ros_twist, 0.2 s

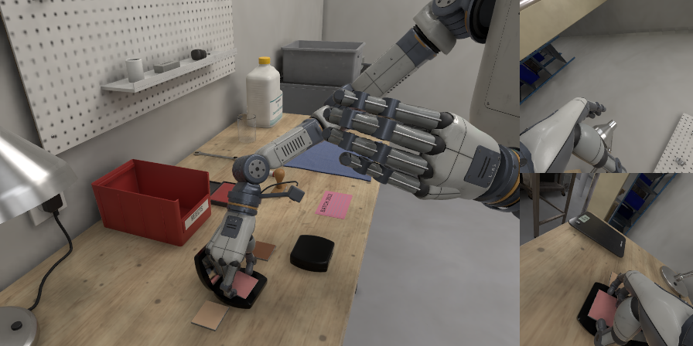R 512 -168 16, -5 5 -100, 76 65 -1, 31, tips 15 16 112, 16 77 113, 6 45 63, -10 43 56, -22 42 51. L 453 54 411, 58 -80 13, -70 -58 -42, 96, tips 15 12 123, 21 -106 124, 4 -106 125, -13 -107 122, -28 -104 102. Camera 679 344 528, -34 -82 -45, -92 39 -2

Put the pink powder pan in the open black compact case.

right_twist: {linear: {x: -0.001, y: -0.002, z: 0.023}, angular: {x: 0.00, y: 0.00, z: 0.00}}
right_gripper: {position: 0.032}
right_thumb: {thumb_x: 0.000, thumb_y: 0.000, thumb_z: 0.005}
right_index: {index_x: 0.000, index_y: 0.007, index_z: 0.008}
right_middle: {middle_x: 0.000, middle_y: -0.003, middle_z: 0.005}
right_ring: {ring_x: 0.000, ring_y: 0.000, ring_z: 0.000}
right_little: {little_x: 0.000, little_y: 0.000, little_z: 0.000}
left_twist: {linear: {x: 0.000, y: 0.000, z: 0.000}, angular: {x: 0.00, y: 0.00, z: 0.00}}
left_gripper: {position: 0.096}
left_thumb: {thumb_x: 0.000, thumb_y: 0.000, thumb_z: 0.000}
left_index: {index_x: 0.000, index_y: 0.000, index_z: 0.000}
left_middle: {middle_x: 0.000, middle_y: 0.000, middle_z: 0.000}
left_ring: {ring_x: 0.000, ring_y: 0.000, ring_z: 0.000}
left_little: {little_x: 0.000, little_y: 0.000, little_z: 0.000}
